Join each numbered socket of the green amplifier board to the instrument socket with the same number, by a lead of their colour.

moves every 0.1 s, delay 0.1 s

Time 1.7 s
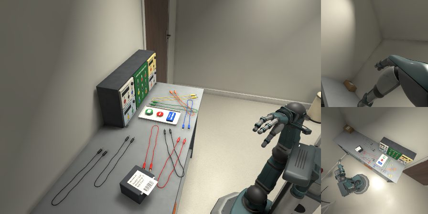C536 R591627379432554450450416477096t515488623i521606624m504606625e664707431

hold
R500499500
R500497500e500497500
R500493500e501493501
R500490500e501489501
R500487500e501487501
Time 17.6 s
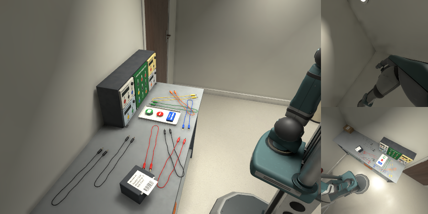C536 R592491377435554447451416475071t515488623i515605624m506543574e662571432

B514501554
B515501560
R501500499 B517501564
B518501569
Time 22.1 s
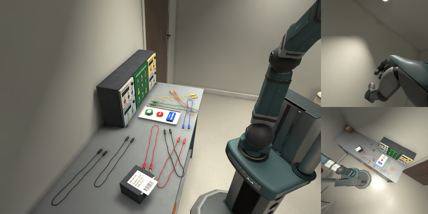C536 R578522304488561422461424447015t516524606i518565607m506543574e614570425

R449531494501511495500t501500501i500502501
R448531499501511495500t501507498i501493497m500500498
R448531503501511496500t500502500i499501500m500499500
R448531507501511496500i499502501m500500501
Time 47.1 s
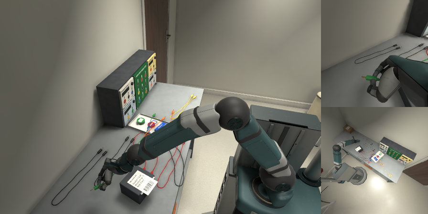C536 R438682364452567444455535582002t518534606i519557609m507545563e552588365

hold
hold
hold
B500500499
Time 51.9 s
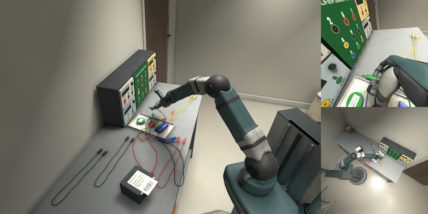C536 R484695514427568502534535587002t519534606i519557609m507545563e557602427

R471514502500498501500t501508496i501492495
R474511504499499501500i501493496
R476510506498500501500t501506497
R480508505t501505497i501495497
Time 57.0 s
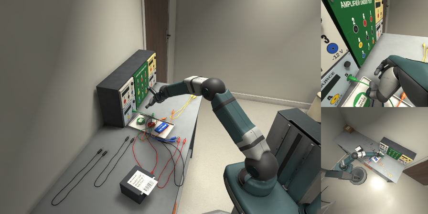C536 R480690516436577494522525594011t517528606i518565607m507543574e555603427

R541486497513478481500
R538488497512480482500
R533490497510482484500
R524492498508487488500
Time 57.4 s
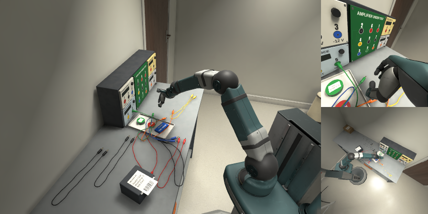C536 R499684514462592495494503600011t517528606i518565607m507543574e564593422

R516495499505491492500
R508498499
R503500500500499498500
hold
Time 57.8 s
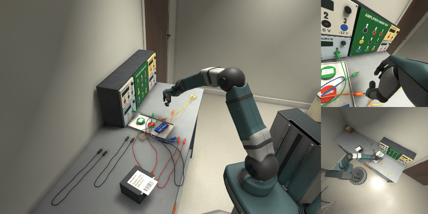C536 R507682513474597498479496598011t517528606i518565607m507543574e568590420

R500499500500500500500
hold
B500500504
B500500513
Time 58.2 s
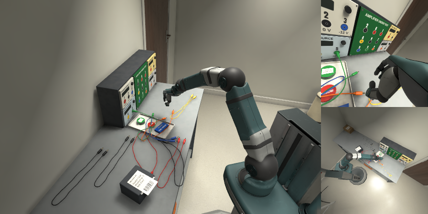C536 R507682513475597498479497598011t517528606i518565607m507543574e568590420

B500500523
R499500499 B500500532
B500500541
R499500500 B500500548
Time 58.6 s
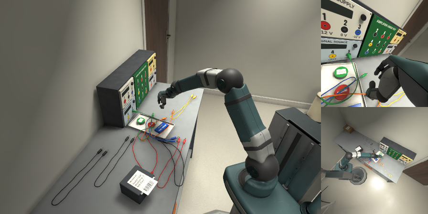C536 R496682505475597496471497596011t517528606i518565608m507543574e565590417

B500500555
R500500499 B500500562
R500500499 B500500568
B500500572
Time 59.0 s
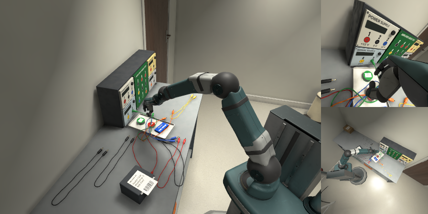C536 R475682483476597491455497589011t517528606i518565607m507543574e559590409

B500500575
B500500579
R500500499 B500500580
B500500580
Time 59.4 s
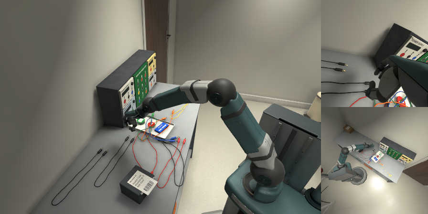C536 R454682448479597486435497576011t517528606i518565607m507543574e552590397

B500500579
B500500578
B500500576
B500500571
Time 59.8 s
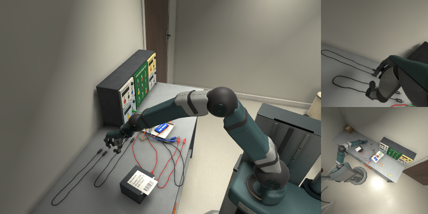C536 R441682408483597481419497559011t517528606i518565608m507543574e549590382

B500500566
B500500560
R500500500 B500500554
B500500546
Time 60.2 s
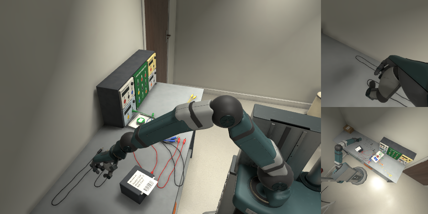C536 R438682375487597478409497542011t517528606i518565608m507543574e549590369

B500500538
R500500500 B500500529
R500500501 B500500521
B500500511
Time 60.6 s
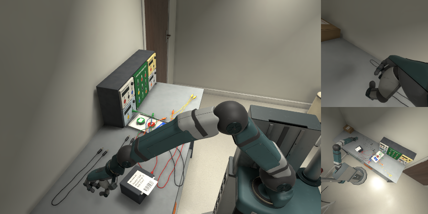C536 R439682356489597477405497532011t517528606i518565608m507543574e550590362

R500500501 B497500503
B486500500
R500499501 B471500499
B457500499
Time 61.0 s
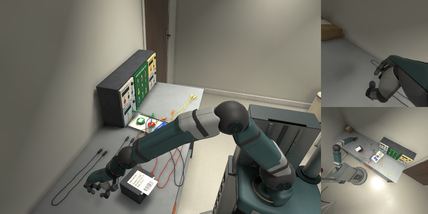C536 R440682358489597478405497530011t517528606i518565607m507543574e551590363

B448500499
B445500500
R500500499 B449500500
B457500500
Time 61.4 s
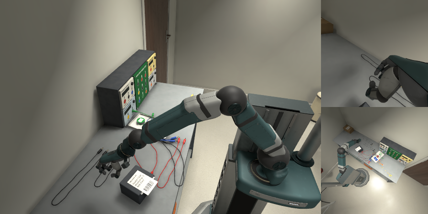C536 R446682380489597477405497531011t517528606i518565608m507543574e557590384

B469500499
B484500499
B496500495
B501500484
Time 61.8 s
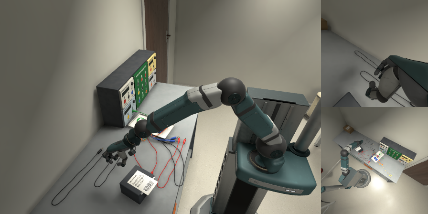C536 R449682392489597477405497531011t517528606i518565608m507543574e561590397

B501500470
R500500503 B500500456
R500500502 B500500445
B500500436
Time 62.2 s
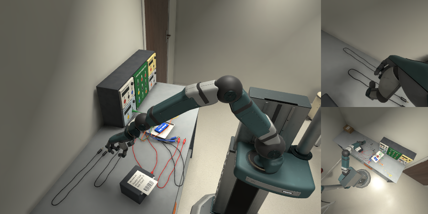C536 R448682409487597479409497541011t517528606i518565608m507543574e559590402

R500500500 B500500430
B500500427
B500500427
B500500431
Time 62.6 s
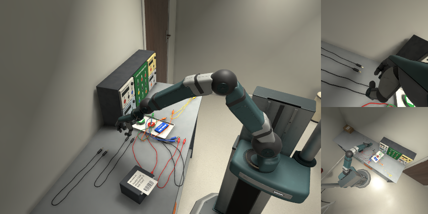C536 R451682446483597482419497559011t517528606i518565608m507543574e559590415

B500500437
B500500445
B500500455
B500500468
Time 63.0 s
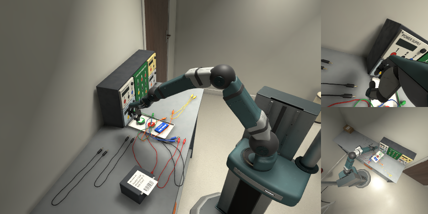C536 R461682477480597485432497573011t517528606i518565608m507543574e561590427

R500500499 B500500483
hold
R500499499
hold
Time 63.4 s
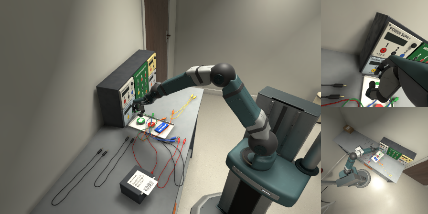C536 R464682484479597486435497576011t517528606i518565608m507543574e562590431

hold
hold
R504502508503497498500
R508506517507494496500
R513510528511490494500
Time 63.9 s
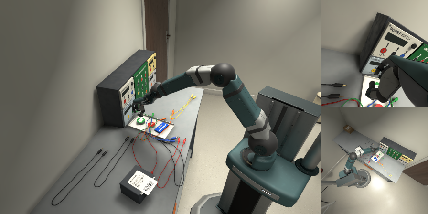C536 R464682485480597488434496575011t517528606i518565608m507543574e562590431

R518513537515486491500
R522515543518483489500
R524516548520482487500
R525517550520481486500
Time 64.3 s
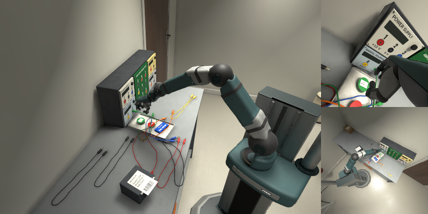C536 R472687500494600506419491559011t517528606i518565608m507543574e562593437

R525518548519482486500
R522521542516484487500
R518523534513487490500
R511523520508493494500
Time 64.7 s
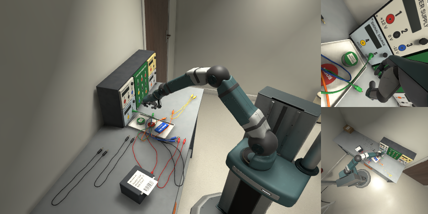C536 R483696521509594533406497533011t517528606i518565608m507543574e562600446

R505520507
R501512501
R500504500
hold
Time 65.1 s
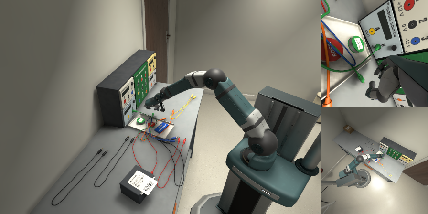C536 R486704526511591540404500527011t517528606i518565608m507543574e560604450

hold
R501507501500501500500
R502514503499502501500
R502517503498503501500
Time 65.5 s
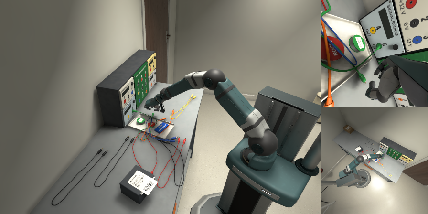C536 R486706527511591540404500528011t517528606i518565608m507543574e560605450

R501516503
R501514502499501500500
R501512501499501500500
R501511500
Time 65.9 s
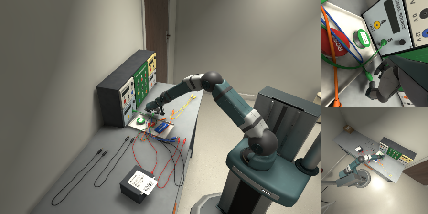C536 R487713528512592537405500530011t517528606i518565608m507543574e558609452

R500509500
R500506500
hold
hold
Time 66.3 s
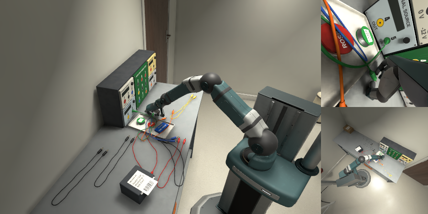C536 R487716528512592537405500531011t517528606i518565607m507543574e558611453

Rt500505500i500496501
R500502499
Ri500496501
Ri501495500
Rt501502500
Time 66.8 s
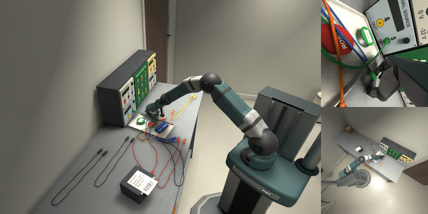C536 R486716528512592537405500531005t517532606i518562607m507543574e558611453

Ri501495500
Rt501499499i500499500
Rt500503498i500497498m500500498
Rt501507496i501494496m500500497
